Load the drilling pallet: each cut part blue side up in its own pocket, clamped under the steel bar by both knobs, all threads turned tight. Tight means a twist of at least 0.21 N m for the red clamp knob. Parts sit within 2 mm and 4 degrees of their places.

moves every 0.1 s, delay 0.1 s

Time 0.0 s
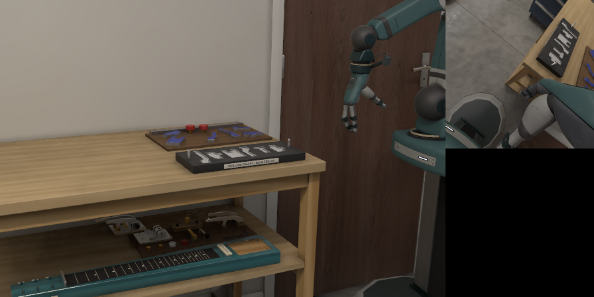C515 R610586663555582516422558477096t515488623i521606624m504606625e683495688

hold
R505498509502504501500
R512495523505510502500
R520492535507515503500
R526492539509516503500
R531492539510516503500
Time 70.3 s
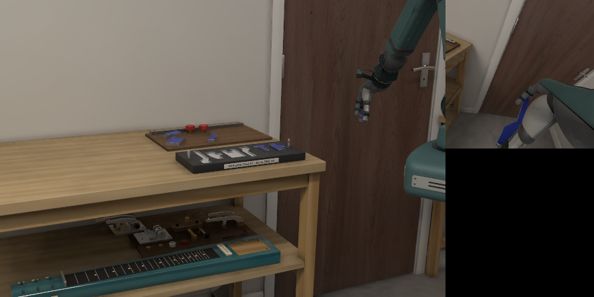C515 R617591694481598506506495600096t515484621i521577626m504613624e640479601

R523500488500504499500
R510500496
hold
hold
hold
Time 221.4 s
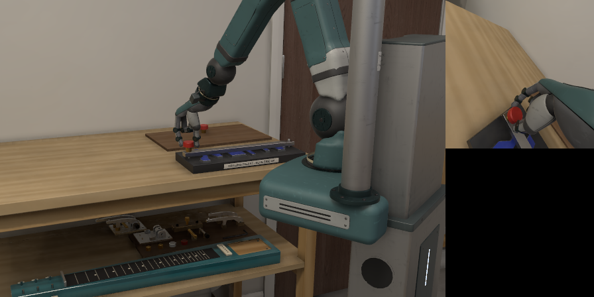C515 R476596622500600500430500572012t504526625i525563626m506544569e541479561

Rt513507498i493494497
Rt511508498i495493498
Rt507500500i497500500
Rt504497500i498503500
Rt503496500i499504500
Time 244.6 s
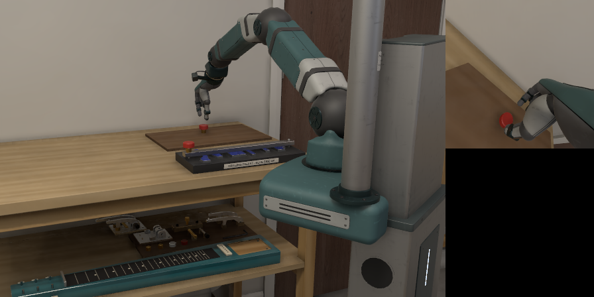C515 R483595713500600500461500592029t515516625i515577626m506544574e531517609

hold
R500508500
R500516499
R500519499
R500516500
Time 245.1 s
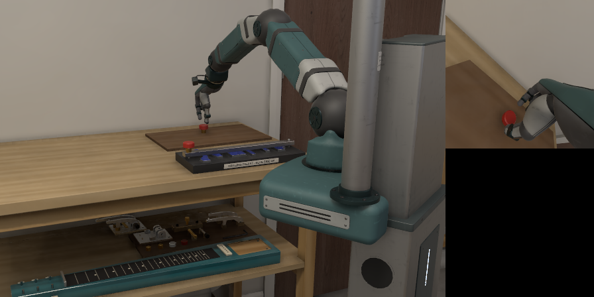C515 R483600713500600500461500592029t515516625i515577626m506544574e531519610

R500512500
R500510500
R500505500
hold
hold
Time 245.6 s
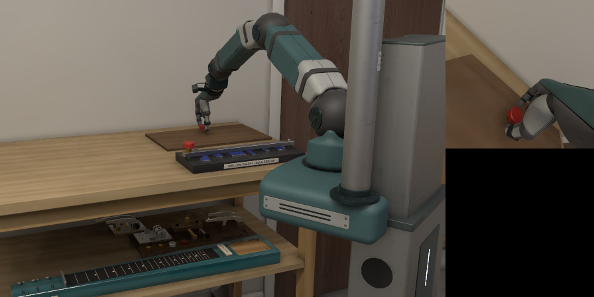C515 R484604713500600501461499592029t515516625i515577626m506544574e531520611

Rt500506500i500495500
hold
Ri500495500
Rt500505500i500494500
Rt500504500
Rt500504500i500494500
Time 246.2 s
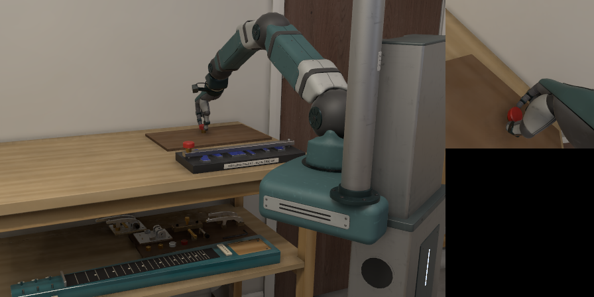C515 R484604713500600501461499592018t515523625i515570626m506544574e531520611

Rt500505500i500494500
Rt500501500i500498500
Rt500506498i501494498m500500499
Rt501511497i502489497m500500497
Rt501514496i502487496
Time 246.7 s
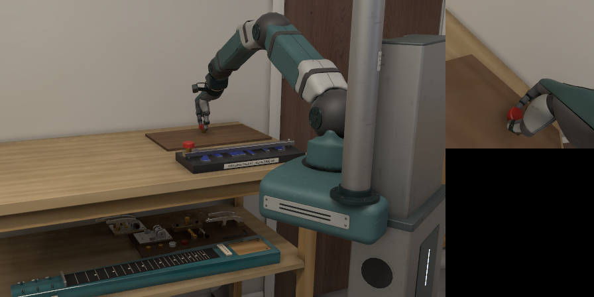C515 R483604713500600501461499592015t515525624i516567625m506544573e531520611

Rm500500497
Rt501513497m500500497
Ri501487497m500500497
Rm500500497
R500499500
R500494500m500500497
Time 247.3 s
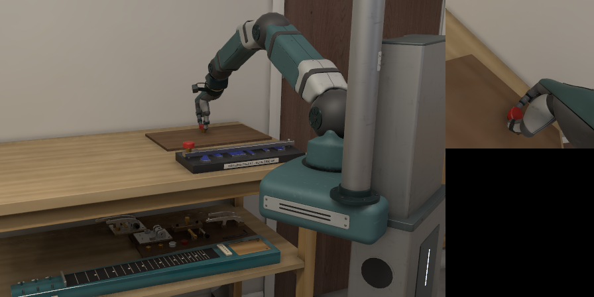C515 R484604713500600501461499592015t515526624i515567625m506544568e531520611

R501487500
R502477499
R507471496500501500500m500500497
R520469490500502500500
R533473484500504500500
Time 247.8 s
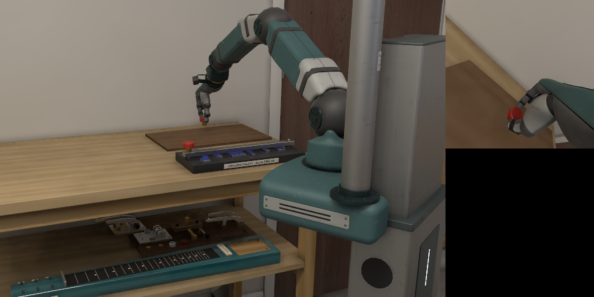C515 R485594712500600501462499592015t515526624i515567626m506544564e533512607

R542482478500505500500
R545492474499505500500
R547497473499506500500
R547499471499506500500
R546500469499506500500
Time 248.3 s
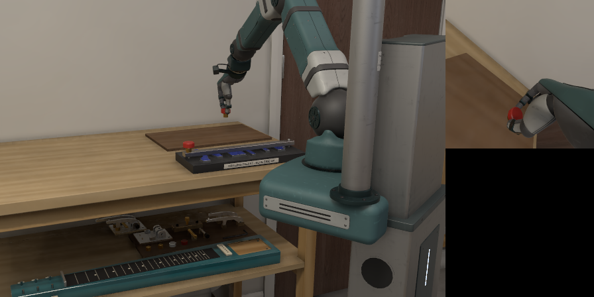C515 R507588699499600501471499596015t515526624i515567625m506544563e544495594

R545500468499505499500
R543500467499505499500
R542500466500506500500
R541500464500506500500
R540500463499506500500
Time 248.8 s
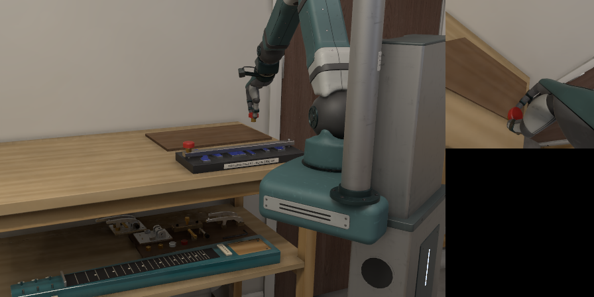C515 R530588678499600502482498598015t515526624i515567625m506544563e553484579

R538500462499506499500
R537501461499506499500
R534503461499506500500
R529506465499505500500
R520511476499504500500
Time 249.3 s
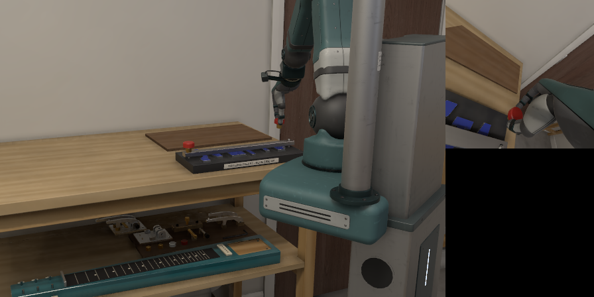C515 R545589660499600501492499600015t515526624i515567625m506544563e558478564

R511514488
R505511496
hold
hold
R501499500500500500500
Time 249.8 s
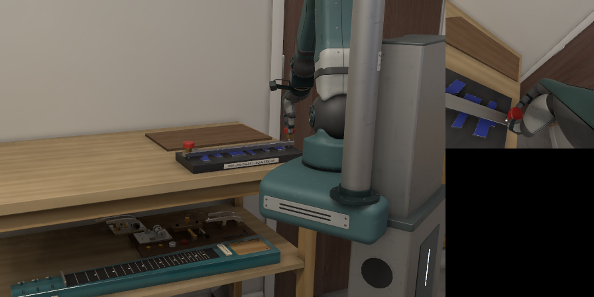C515 R549593654500600500494500600015t515526624i515567625m506544563e559478564

hold
R500501500
R500502500
R500503500
R500503500
R500503500
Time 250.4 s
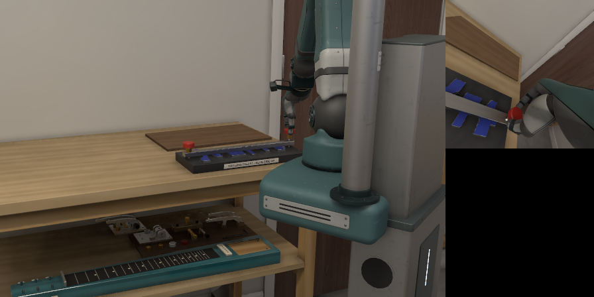C515 R549594654500600500494500600015t515526624i515567625m506544563e559478565

R500503500
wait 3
R501501501
hold
R501502501
R501503501
hold
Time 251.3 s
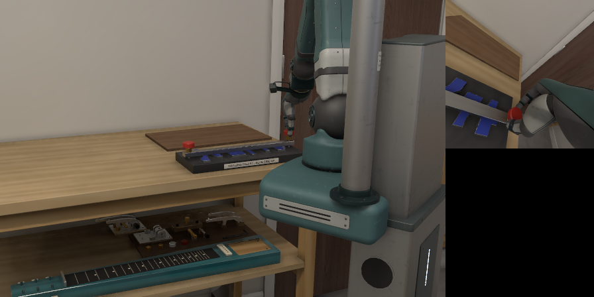C515 R549595654500600501494499600015t517524624i516565625m506544563e558478565

R501503501
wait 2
Rt500503499i500497499m500500501
Rt500496500i500504500m500500502
Rt498496500i502505500m500500503
Rt492498500i508503500m500500503
Rt486503500i514498500m500500503
Rt483507500i516493500
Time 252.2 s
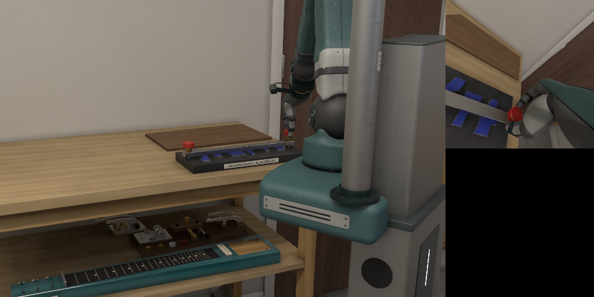C515 R550595655500600500494500600021t512520624i520569625m506544566e558478566

Rt488509500i511492500m500500502
Rt496509500i503492500
Rt503509500i496491499
Rt507509499i494491498m500500501
Rt507506500i495494498
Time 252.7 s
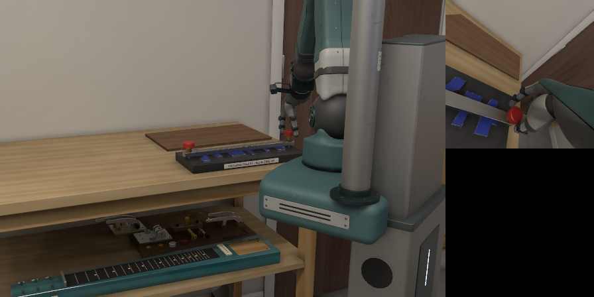C515 R550595654500600500494500600006t499530625i531558625m506544568e558478566

Rt508505500
Rt509504500i495496498
Rt510504499i493497498m500500501
Rt512504499i492497498
Rt513505499i492497498
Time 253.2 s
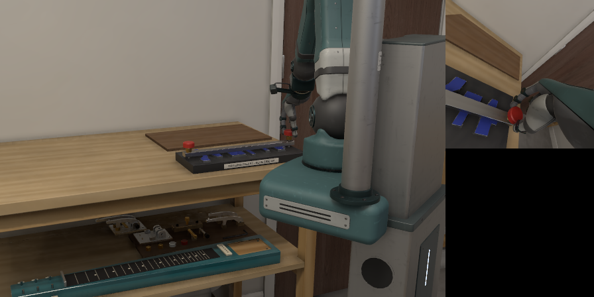C515 R549596655500600500494500600010t503527625i527561625m506544569e558478566

Rt513506498i492495498
Rt512508498i493494498
Rt511509498
Rt506500500i497501500
Rt505498500i499504500
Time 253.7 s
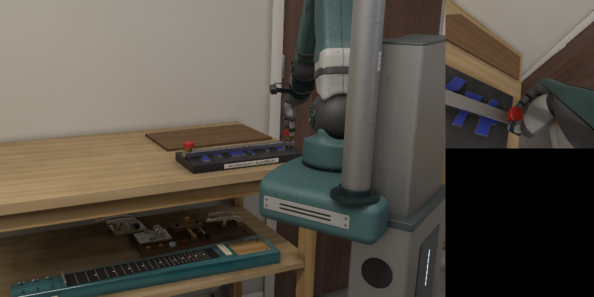C515 R550596655500600500494500600016t515523625i515565625m506544570e558478566

Rt502497500i499505500
Rt496498500i504504500
Rt488501500i512500500
Rt482505500i517495500
Rt484508500i515492500
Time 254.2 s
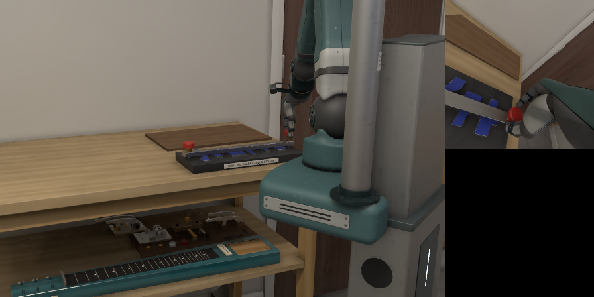C515 R549595655500600500494500600021t510521625i522569626m506544570e558478566

Rt492509499i507492499
Rt501510499i500491499
Rt506510499i495490498
Rt508507500i495493499
Rt507505500i495495499
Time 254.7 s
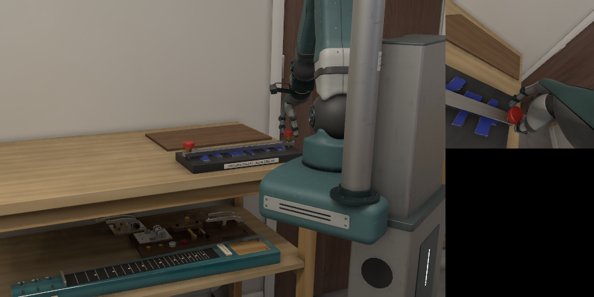C515 R550596654500600500494500600005t500530624i531558625m506544570e558478566

Rt508504500i495496499
Rt510504499i494497498
Rt511504499i493497498
Rt512505499i492497498
R500500500t513506499i492496498
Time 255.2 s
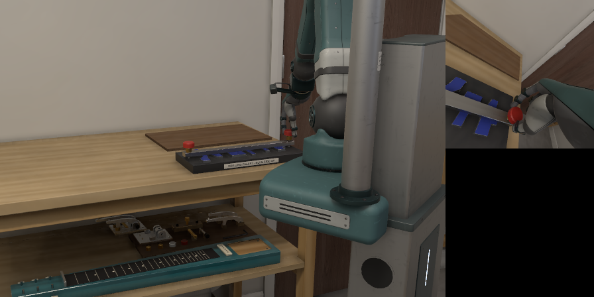C515 R549596655500600500494500600012t505526625i525562625m506544570e558478566

Rt512507498i492495498
Rt511508498
Rt507501500i496501500
Rt505499500i498503500
Rt504497500i499505500
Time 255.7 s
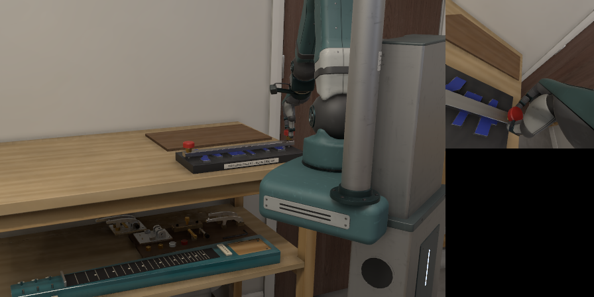C515 R549596655500600500494500600017t515522625i515565626m506544570e558478566

Rt500497500i502504500
Rt491499500i508502500
Rt483503500i515497500
Rt482508500i517493500
Rt488509499i511492499
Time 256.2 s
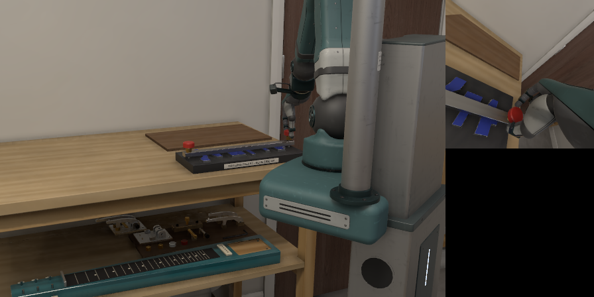C515 R549596655500600500494500600020t506521625i526568626m506544570e558478566

Rt498510499i503491499
Rt504510499i496490498
Rt507509499i494491498
Rt507506500i495495499
Rt508505500i495496499
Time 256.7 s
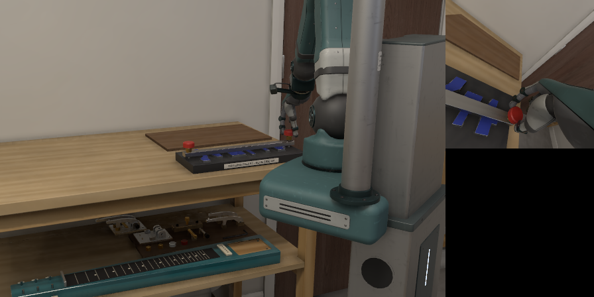C515 R549596654500600500494500600006t500530624i531558625m506544570e558478566

Rt509504500i495497499
Rt511504499i494497498
Rt512504499i492497498
Rt513505499i492496498
Rt513507498i492495498
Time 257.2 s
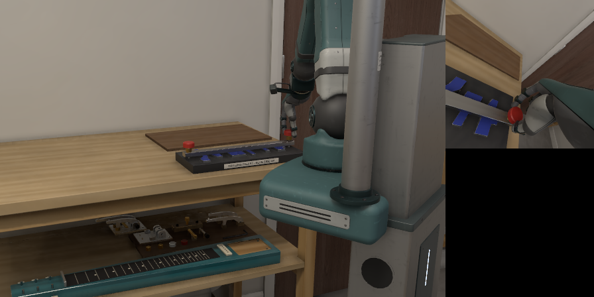C515 R549596655500600500494500600013t506525625i524563625m506544570e558478566

Rt512508498i494494498
hold
Rt505500500i497502500
Rt504497500i499505500
Rt502497500i499505500
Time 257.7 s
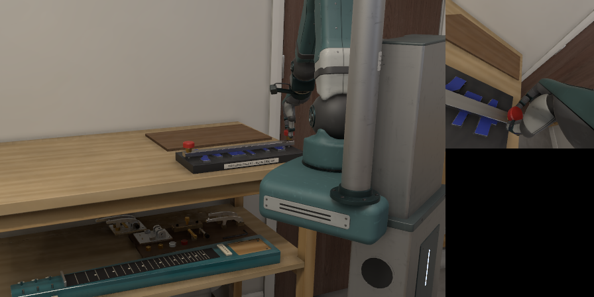C515 R549596655500600500494500600017t516522625i515566625m506544570e558478566

Rt495498500i505503500
Rt486502500i513499500
Rt481506500i517494500
Rt485509500i513492500
Rt494509499i506492499
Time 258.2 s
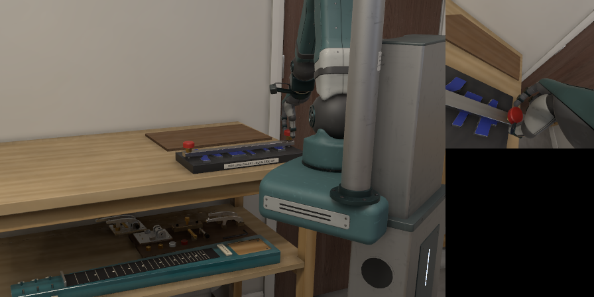C515 R549596655500600500494500600017t502523625i529566626m506544570e558478566

Rt502510499i498491499
Rt507510499i495491498
Rt508506500
Rt508505500i496495499
Rt509504500i495496499
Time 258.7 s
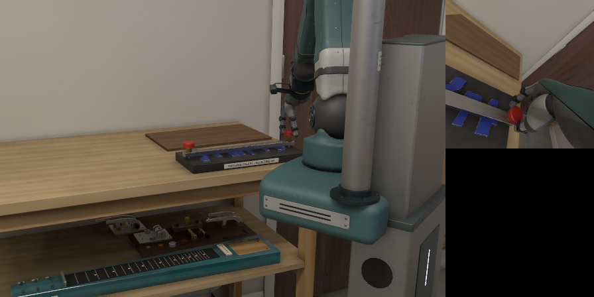C515 R549596654500600500494500600006t500530624i531559625m506544570e558478566

Rt510504499i493496498
Rt512504499i493497498
Rt513505499i492496498
Rt513507499i492495498
Rt512508498i492494498
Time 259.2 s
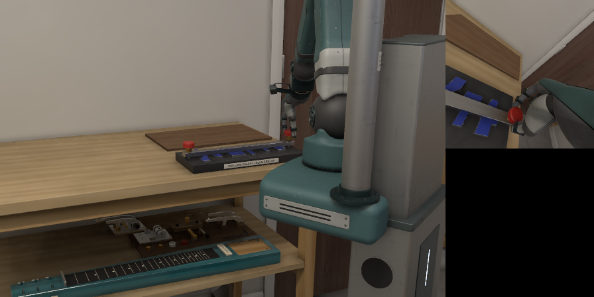C515 R549596655500600500494500600014t508524625i522563626m506544570e558478566

Rt511509498
Rt507501500i497501500
Rt505498500i499504500
Rt503497500i499505500
Rt498497499i503504499
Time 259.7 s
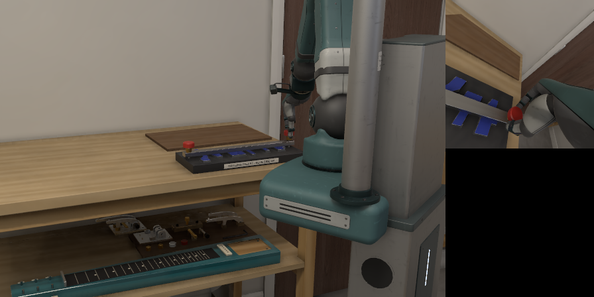C515 R549596654500600500494500600019t517522625i515567626m506544570e558478566

Rt489500499i510501499
Rt482505500i516496500
Rt483508500i516493500
Rt490509500i509492500
Rt499509499i501491499
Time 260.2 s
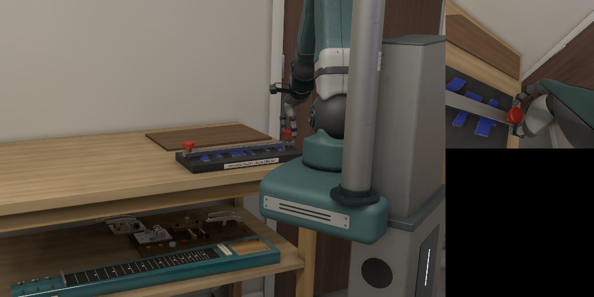C515 R549596655500600500494500600014t500525625i532565625m506544570e558478566

Rt505510500i495490499
Rt507509499i495491498
Rt508506500i496494499
Ri495496498
Rt510505499i494497498
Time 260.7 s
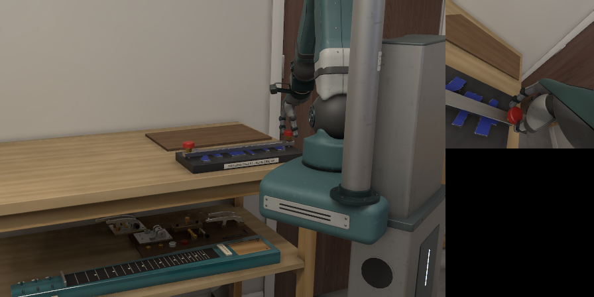C515 R549596654500600500494500600007t501529625i530559625m506544570e558478566

Rt511504499i492497498
Rt513505499i492497498
Rt513506499i491496498
R500500500t513507498i493494498
Rt511509498i494493498
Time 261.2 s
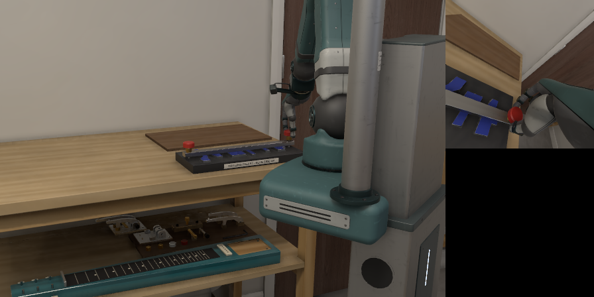C515 R549596655500600500494500600015t511524625i519565625m506544570e558478566

Rt509509498
Rt505499500i498502500
Rt504497500i499505500
Rt501497500i501505500
Rt493499500i507503500
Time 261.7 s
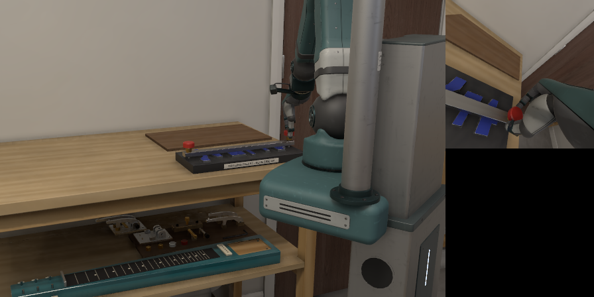C515 R549596655500600500494500600020t518521625i515569625m506544570e558478566

Rt485502500i514498500
Rt481507500i517493500
R501500500t487509500i512492500
Rt495509499i504491499
Rt503510499i497491498
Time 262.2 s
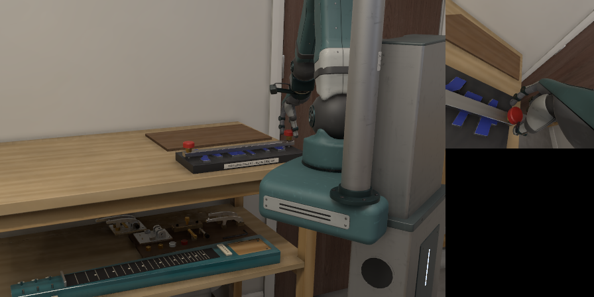C515 R550596655500600500494500600010t498528625i533562625m506544570e558478566

Rt507509499i495490498
Rt508506500i496494499
Rt508505500i495495499
Rt509504499i494496498
R499500500t510504499i493496498
Rt512504499i492497498
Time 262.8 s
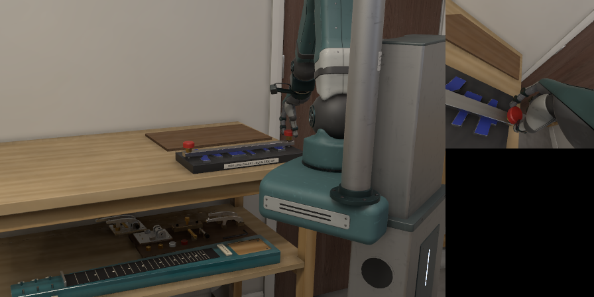C515 R550596655500600500494500600009t502528624i529560625m506544570e558478566

Rt513505499i492496498
Rt514507499i492495498
Rt513508498i493494498
Rt511509498
Rt506500500i497501500
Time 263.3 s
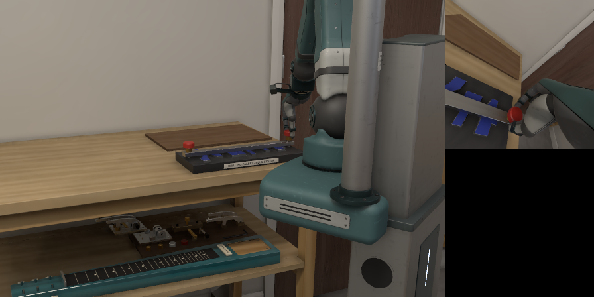C515 R550596655500600500494500600016t513523625i517565626m506544570e558478566

Rt505497500i499504500
Rt503497500i499505500
Rt497498500i504503500
Rt487501500i511500500
Rt482505500i517495500
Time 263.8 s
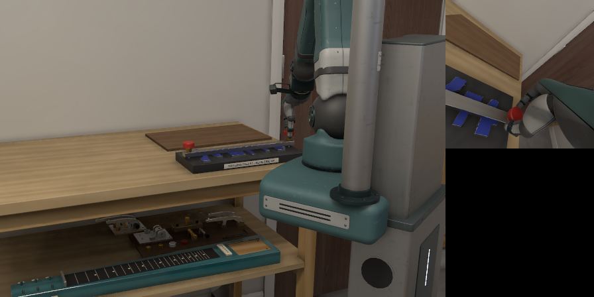C515 R549596655500600500494500600021t516520625i517569626m506544570e558478566

Rt483508500i515493500
Rt492509499i508492499
R501500500t501510499i500491499
Rt507510499i495490498
Rt508507500i495492499
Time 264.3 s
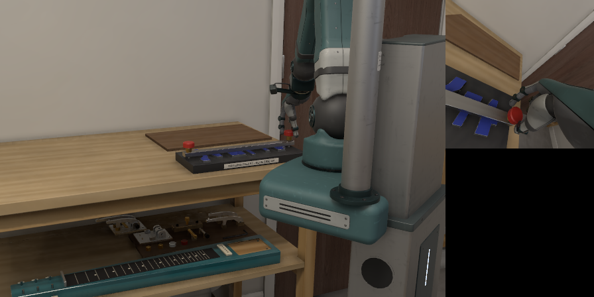C515 R550596654500600500494500600007t499530625i532559625m506544570e558478566

Rt507505500i495495499
Rt508505499i495495498
Rt509504499i493496498
R499500500t511504499i492497498
Rt512505499i491497498
